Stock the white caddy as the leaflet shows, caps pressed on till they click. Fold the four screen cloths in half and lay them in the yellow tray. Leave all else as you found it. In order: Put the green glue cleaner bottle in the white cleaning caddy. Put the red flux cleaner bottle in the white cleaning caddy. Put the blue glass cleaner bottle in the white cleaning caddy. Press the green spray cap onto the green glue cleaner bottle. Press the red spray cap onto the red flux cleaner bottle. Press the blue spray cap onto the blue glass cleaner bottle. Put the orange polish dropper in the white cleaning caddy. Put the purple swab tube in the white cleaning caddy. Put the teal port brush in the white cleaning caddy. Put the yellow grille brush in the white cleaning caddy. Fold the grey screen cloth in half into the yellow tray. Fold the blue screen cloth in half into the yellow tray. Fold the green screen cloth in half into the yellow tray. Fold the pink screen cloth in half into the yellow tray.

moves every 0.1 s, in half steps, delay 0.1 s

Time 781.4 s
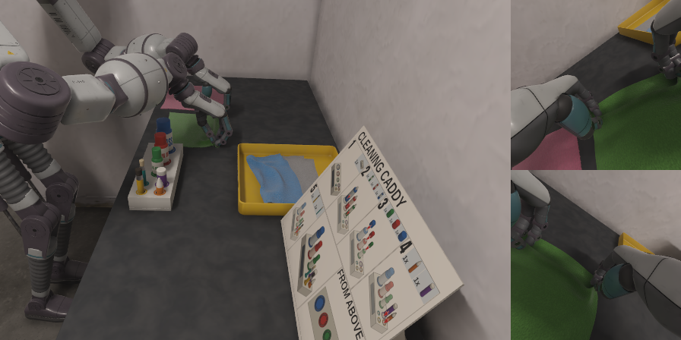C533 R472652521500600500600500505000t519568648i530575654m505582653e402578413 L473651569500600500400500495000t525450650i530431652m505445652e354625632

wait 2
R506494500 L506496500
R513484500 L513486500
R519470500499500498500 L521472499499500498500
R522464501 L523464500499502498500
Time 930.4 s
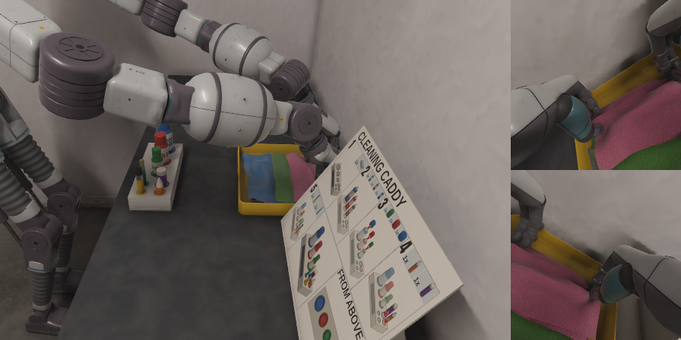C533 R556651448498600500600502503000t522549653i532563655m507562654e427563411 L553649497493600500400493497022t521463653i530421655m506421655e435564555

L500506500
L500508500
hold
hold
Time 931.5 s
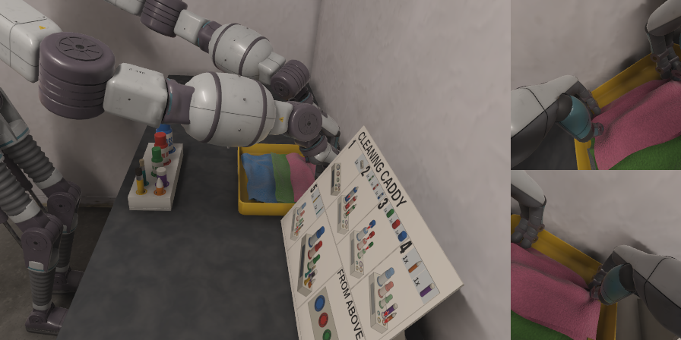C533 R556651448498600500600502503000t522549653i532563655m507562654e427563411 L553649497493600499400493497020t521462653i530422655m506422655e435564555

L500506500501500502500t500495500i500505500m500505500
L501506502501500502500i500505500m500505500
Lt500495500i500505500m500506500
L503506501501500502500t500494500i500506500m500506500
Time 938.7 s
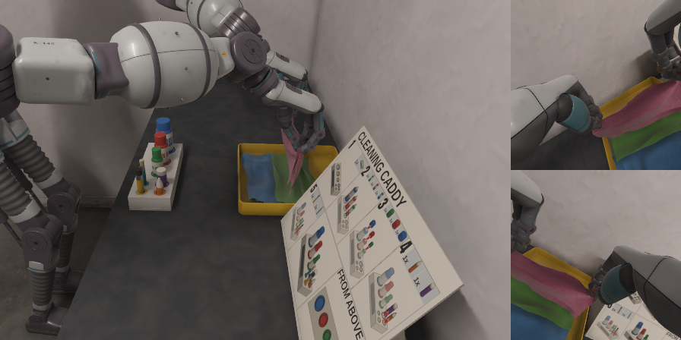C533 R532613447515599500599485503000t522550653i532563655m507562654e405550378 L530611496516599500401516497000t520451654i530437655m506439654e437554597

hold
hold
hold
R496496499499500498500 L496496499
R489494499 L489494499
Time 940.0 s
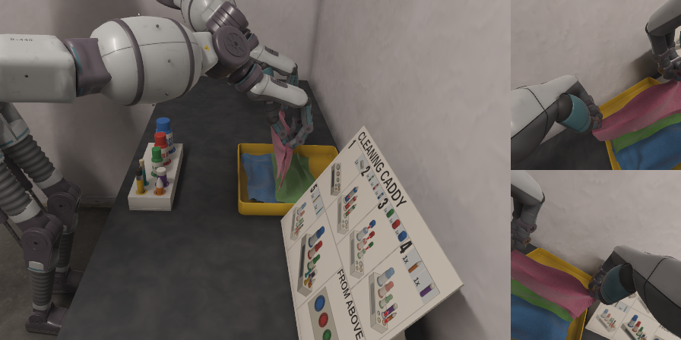C533 R525610447518598500598482503000t521550653i532563655m507562654e400549373 L522608496518598500402518497000t520451654i530437655m506439654e436554601

R480498498499500498500 L478496499
R483498500 L484498501502500499500
R487500498 L487500500
R491498499 L492500501500500500500
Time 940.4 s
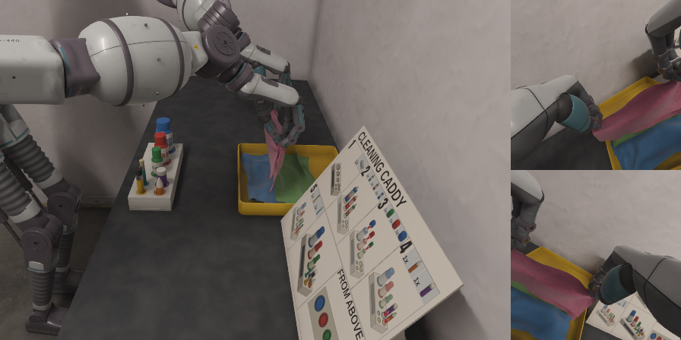C533 R520609447519598500598481503000t521550653i532563655m507562654e397548370 L517607496519598501402519497000t520451654i530437655m506439654e435554603

L496500499
hold
hold
hold
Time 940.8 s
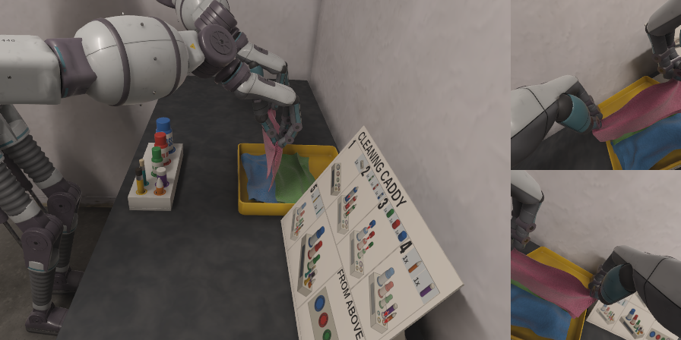C533 R519609447519598500598481503000t521550653i532563655m507562654e396548370 L517607496519598501402519497000t520451654i530437655m506439654e435554603

hold
hold
hold
hold
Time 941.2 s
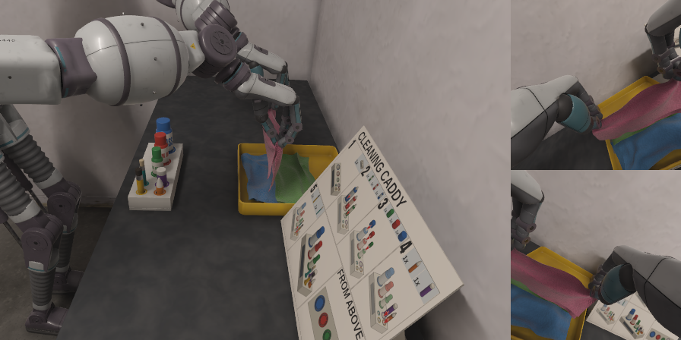C533 R519609447519598500598481503000t521550653i532563655m507562654e396548370 L517607496518598501402518497000t520451654i530437655m506439654e435554603

hold
hold
hold
hold
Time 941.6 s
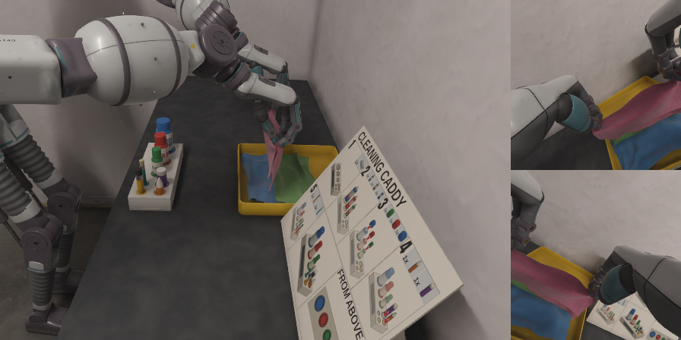C533 R519609447519598500598481503000t521550653i532563655m507562654e396548370 L517607496518598501402518497000t520451654i530437655m506439654e435554603

R504500501 L504500501
R511502501 L511502501
R517502500501500502500 L519502500
R521502499 L524502502499500503500
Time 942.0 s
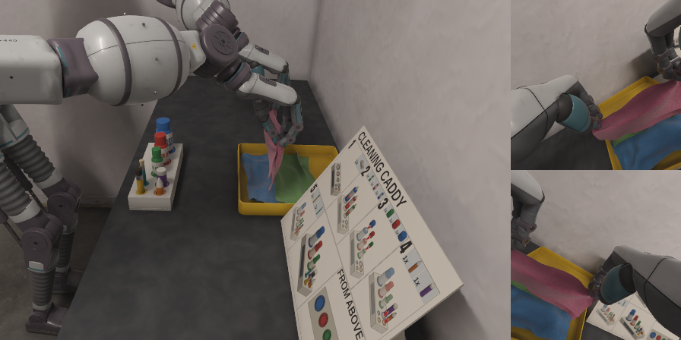C533 R521609447519598500598481503000t521550653i532563655m507562654e398549371 L518607496518598501402518497000t520451654i530437655m506439654e435554602

R523500500501500502500 L526502502
R524502502e519494512 L524502502501500502500
R524502502501498502500 L523504500501500502500
R523504498501500502500 L523504500e504492488
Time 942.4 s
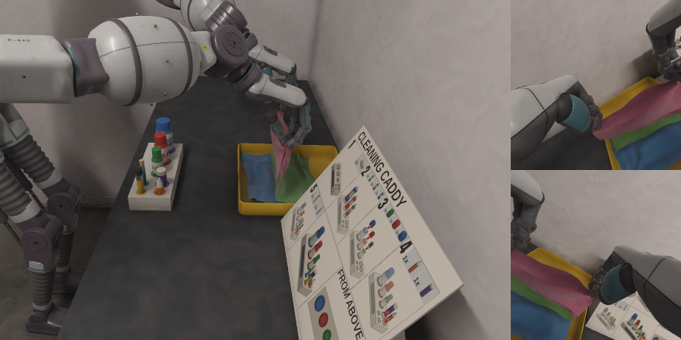C533 R525609447517599501598483503000t521550653i532563655m507562654e400548373 L523608497517599500401517497000t520451654i530437655m506439654e436554601

R522506501501500502500 L523506498501500502500
R522506501499500503500 L523506500
R522508501 L522508503499500503500
R522508501501500502500 L522510503
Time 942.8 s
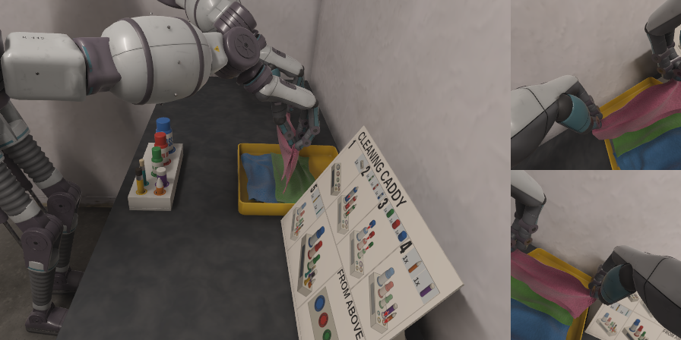C533 R530611447515599501599485503000t521550653i532563655m507562654e404548376 L528609496515599501401515497000t520451654i530437655m506439654e437553598

R522508501501500502500 L523508500
R521510499 L521510499501500502500
R518510498 L519510500
R515508501501500502500 L517508500
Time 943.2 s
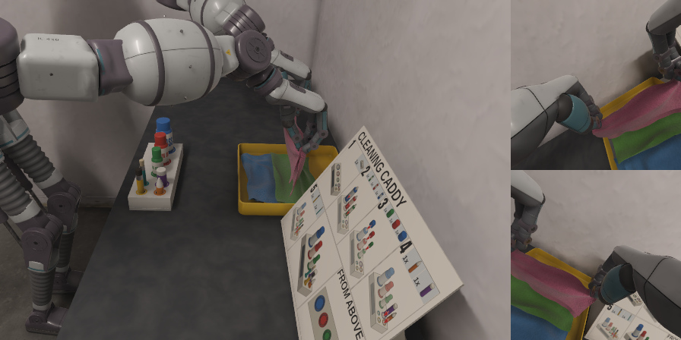C533 R535613447514599501599486503000t521550653i532563655m507562654e408549380 L533611497513599501401513497000t520451654i530437655m506439654e437553594

R511504502 L513506500498500501500
R509502501 L509504501
hold
hold
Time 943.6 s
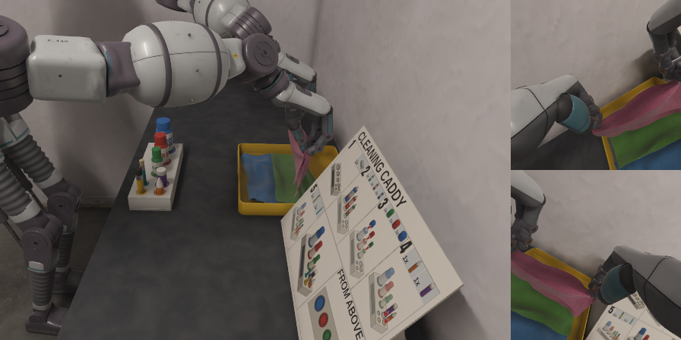C533 R537614447513599501599487503000t521550653i532563655m507562654e409550381 L535612497512599500401512497000t520451654i530437655m506439654e437554593

hold
hold
L500500500
hold
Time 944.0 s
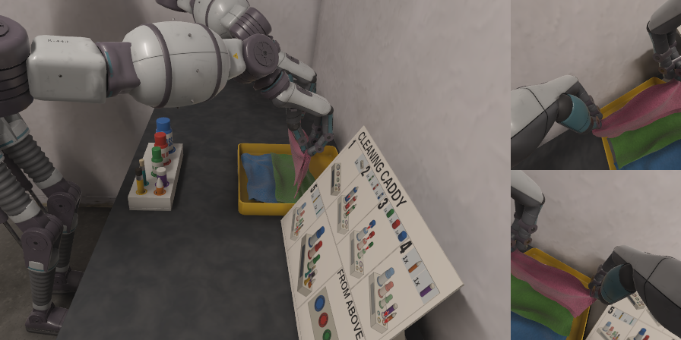C533 R537614447513599501599487503000t521550653i532563655m507562654e409550381 L535612497512599500401512497000t520451654i530437655m506439654e437554593

hold
hold
hold
hold
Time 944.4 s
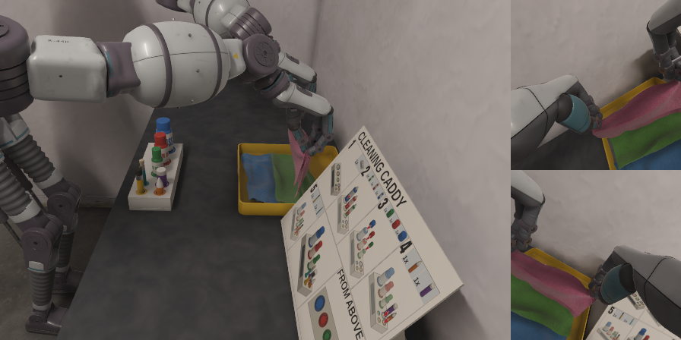C533 R537614447513599501599487503000t521550653i532563655m507562654e409550381 L535612497512599500401512497000t520451654i530437655m506439654e437554593

hold
hold
hold
hold
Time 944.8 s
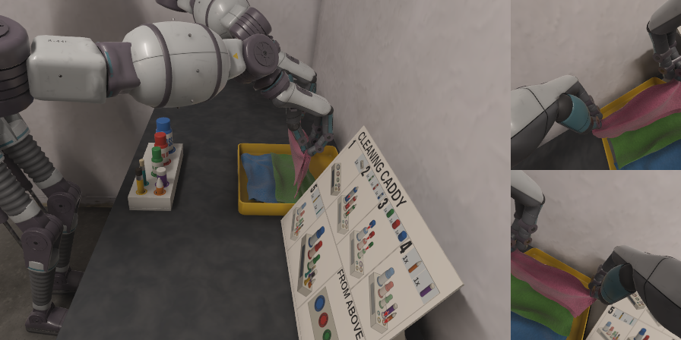C533 R537614447513599501599487503000t521550653i532563655m507562654e409550381 L535612497512599500401512497000t520451654i530437655m506439654e437554593

hold
hold
hold
R496500499 L496500499
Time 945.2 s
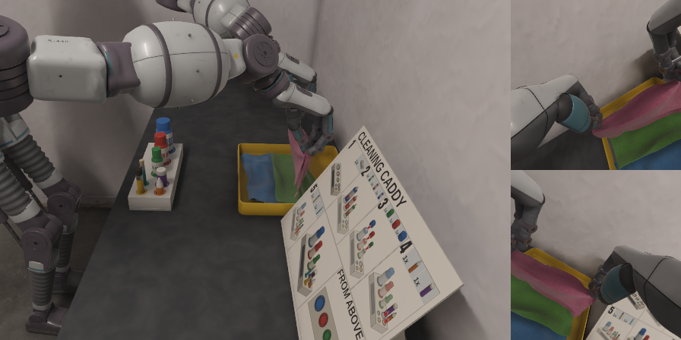C533 R537614447513599501599487503000t521550653i532563655m507562654e409550381 L535612497512599500401512497000t520451654i530437655m506439654e437554593

R491502499498500501500 L491500499
R485502499 L485502501e500496506
R483500500 L481502500e501496508
R481500500 L481500500
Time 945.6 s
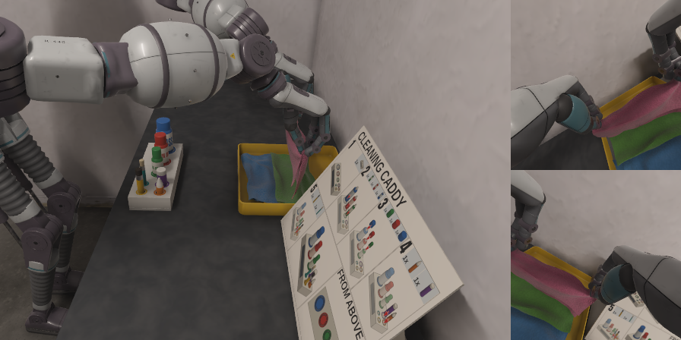C533 R534614447513599500599487503000t521550653i532563655m507562654e407550380 L533612497513599500401513497000t520451654i530437655m506439654e437553595

R481502500501500502500 L481502500
R481502500 L481500500
R483500500 L481502500501500502500
R483502500 L480502498
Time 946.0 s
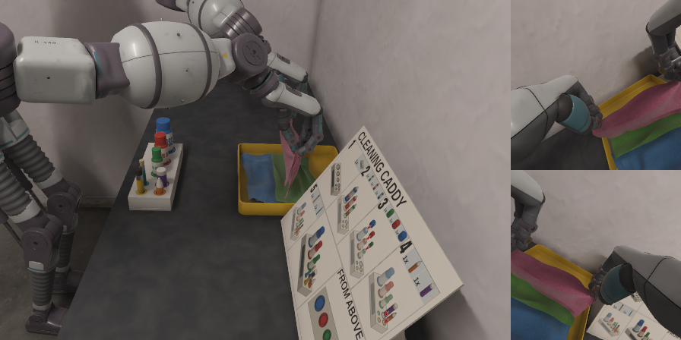C533 R530614447512599500599488503000t521550653i532563655m507562654e405550378 L528613497512599500401512497000t520451654i530437655m506439654e437554597

R483502500 L482502498
R487504500 L487504498
R494506500 L494508500
R503510501 L500510500
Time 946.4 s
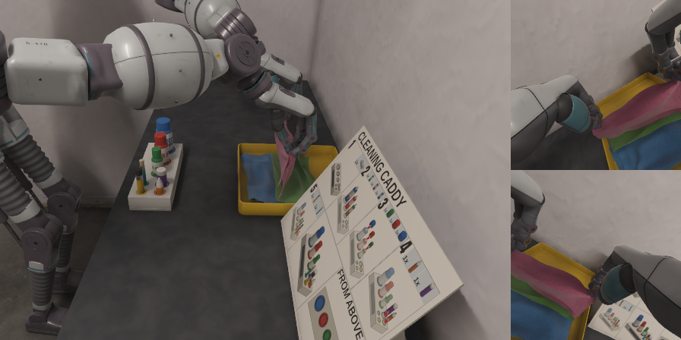C533 R528615447512599500599488503000t521550653i532563655m507562654e404550376 L526613496512599500401512497000t520451654i530437655m506439654e436555598

R507512502 L506512500
R511514501 L511514501
R513512500 L513514500
R513514500e510500509 L510514499
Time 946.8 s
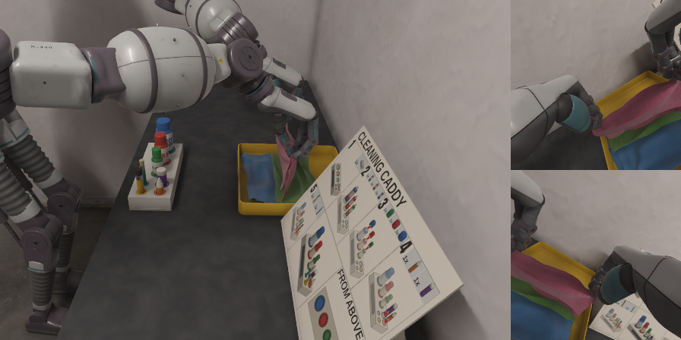C533 R530618447512599500599488503000t521550653i532563655m507562654e405551378 L527616496512599500401512497000t520451654i530437655m506439654e436557597

R511514501e509500507 L511514501
R510514499 L511516501
R509516501 L508518499e502502493
R509516501 L508516499
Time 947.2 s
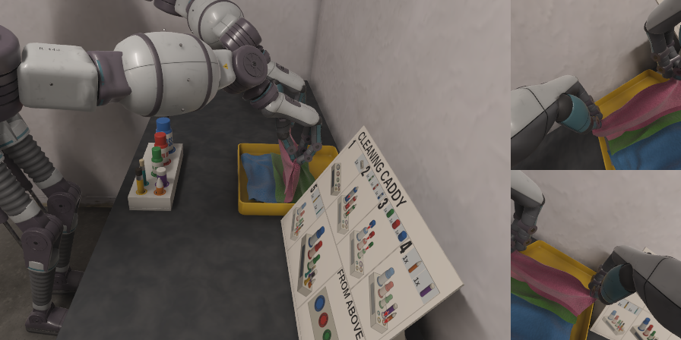C533 R531621447512599500599488503000t521550653i532563655m507562654e406552379 L529620496511599500401512497000t520451654i530437655m506439654e436558595

R508516499 L509514501
R506518500 L504520501
R504512501 L506514500
R504506501 L506508500
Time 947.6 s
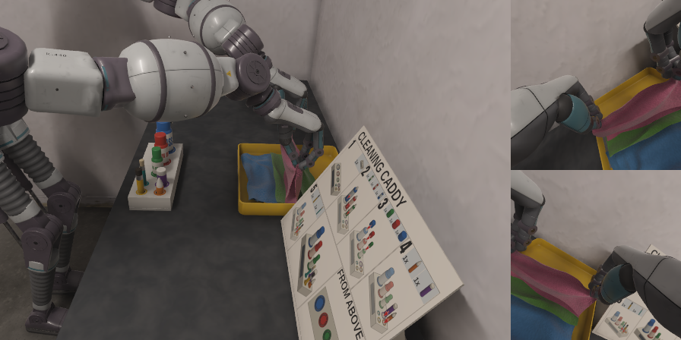C533 R533624447512599500599488503000t521550653i532563655m507562654e407553381 L531623496512599500401512497000t520451654i530437655m506439654e436559594

R504506499 L503506501
L500504500
hold
hold
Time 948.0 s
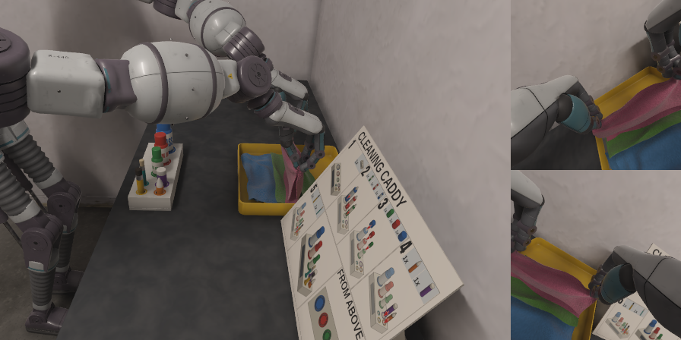C533 R534625447512599500599488503000t521550653i532563655m507562654e407554381 L531624496512599500401512497000t520451654i530437655m506439654e436559593

hold
hold
hold
hold
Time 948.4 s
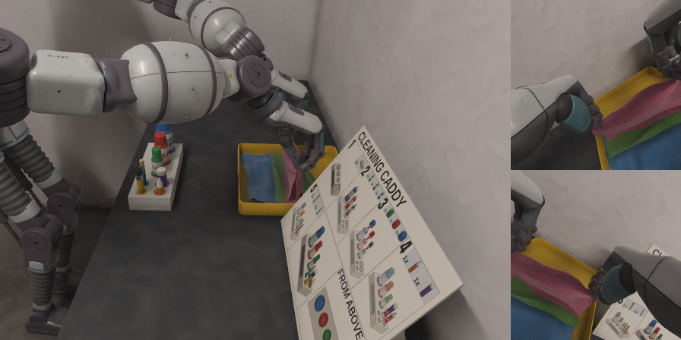C533 R534625447512599500599488503000t521550653i532563655m507562654e407554381 L531624496512599500401512497000t520451654i530437655m506439654e436559593

hold
hold
hold
R503502501 L504500501
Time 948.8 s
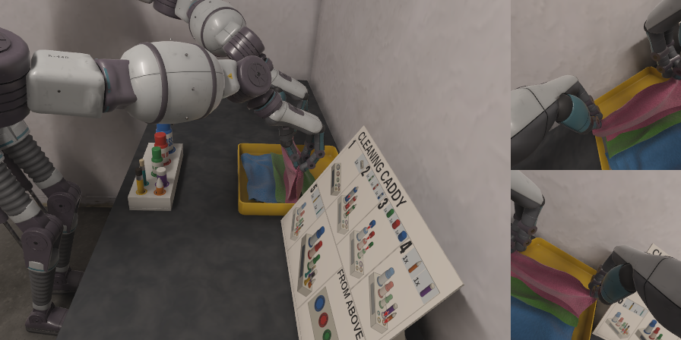C533 R534625447512599500599488503000t521550653i532563655m507562654e407554381 L531624496512599500401512497000t520451654i530437655m506439654e436559593

R509504501 L509502501
R513506502499500503500 L515502499501500502500
R515506501 L519504500501500504500
R517508500 L519504500
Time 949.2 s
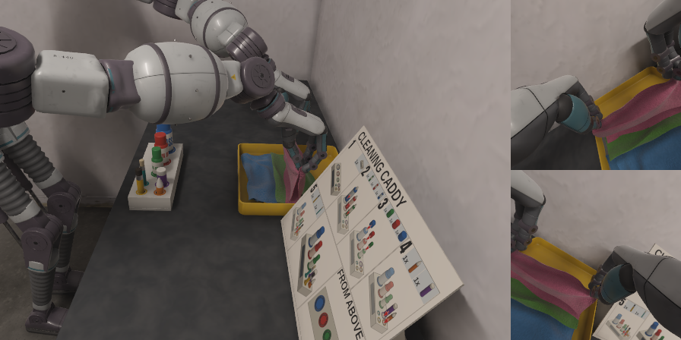C533 R535626448511599500599489503000t521550653i532563655m507562654e409554382 L534624496511599501401511497000t520451654i530437655m506439654e436559592

R516510499500502500500 L518506502499498503500
R515510501 L517506500
R515510501501500502500 L517508500501500502500
R513512502 L515510501
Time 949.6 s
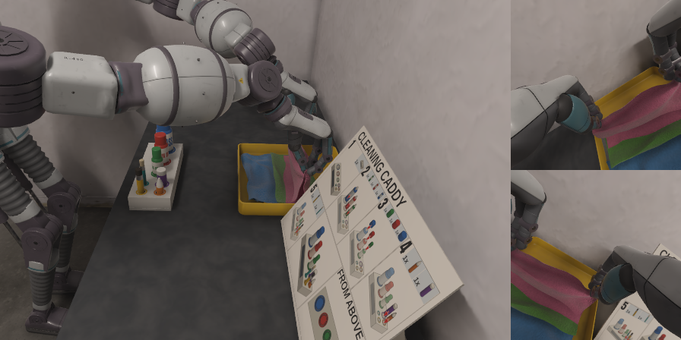C533 R539628448510599500599490503000t522550653i532563655m507562654e411555385 L537626496509600501400509497000t520451654i530437655m506439654e437559589

R515512499 L515512501
R513510500 L513510502498500501500
R511508501498500501500 L509510501e503496490
R507506502 L507506502500500500500e504494492
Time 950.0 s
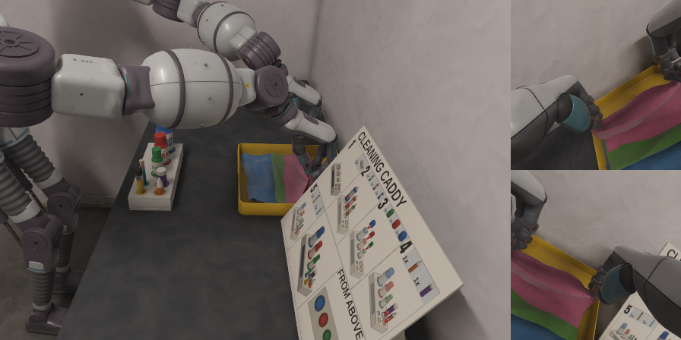C533 R542631448509600500600491503000t521550653i532563655m507562654e414556388 L540628497508600500400508497000t520451654i530437655m506439654e437559586

R504504501 L506504498
hold
R502500499
hold
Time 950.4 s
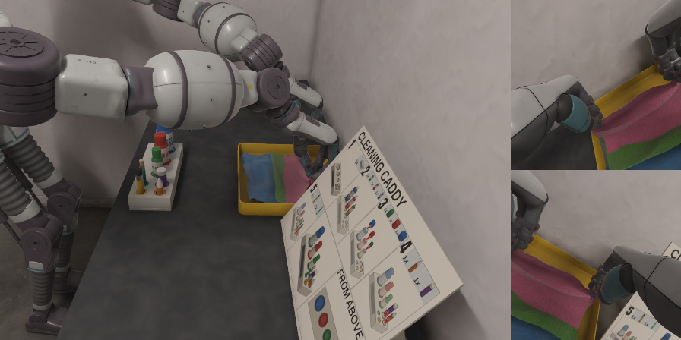C533 R543631448509600499600491503000t522550653i532563655m507562654e414557389 L541629496508600500400508497000t520451654i530437655m506439654e437559585

hold
hold
hold
hold
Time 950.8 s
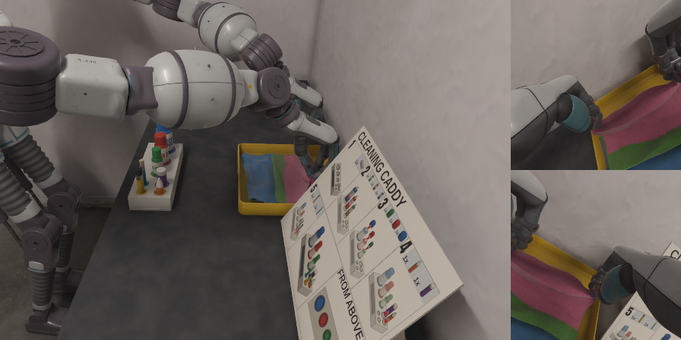C533 R543631448509600499600491503000t522550653i532563655m507562654e414557389 L541629497508600500400508497000t520451654i530437655m506439654e437559585

hold
hold
hold
L501500502501500502500
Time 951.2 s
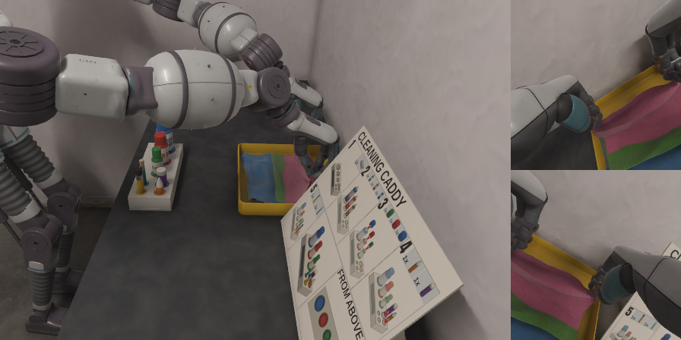C533 R543631448509600499600491503000t522550653i532563655m507562654e414557389 L541629497508600500400508497000t520451654i530437655m506439654e437559585

R498498501 L498498501
R494494500 L496492499500500500500
R489490499502500499500 L491488499
R489486498 L489486499
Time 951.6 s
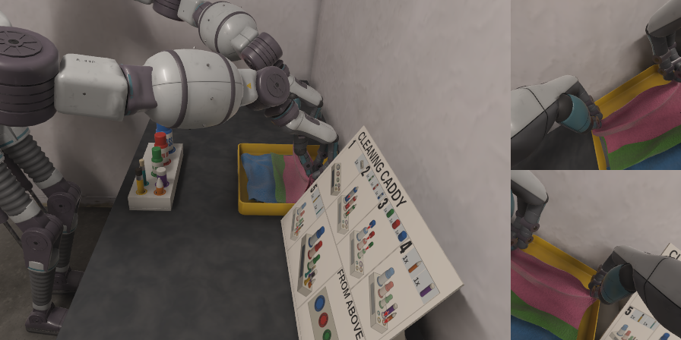C533 R542630448509600500600491503000t522550653i532563655m507562654e414556389 L541628497507600501400507497000t520451654i530437655m506439654e437559585

R487486498 L489486499
R487488500e494488487 L490488501
R489488499 L490488501500500500500
R489486499502500499500 L490488501
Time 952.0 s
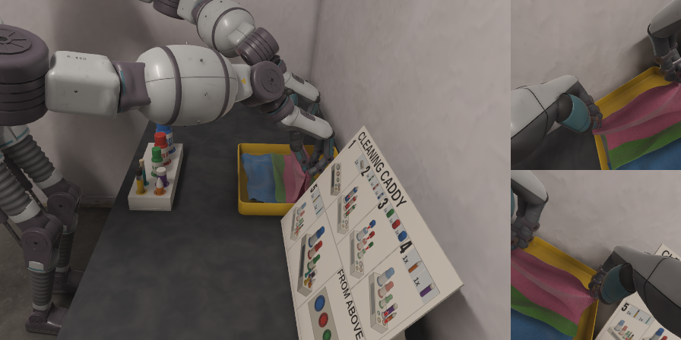C533 R539627447510600500599490503000t522550653i532563655m507562654e412554385 L538625497508600501400508497000t520451654i530437655m506439654e437558588

R487488500 L489488499
R487494498 L485492499499500498500
R487496500499500498500 L482496498
R489496499 L481498500501500497500
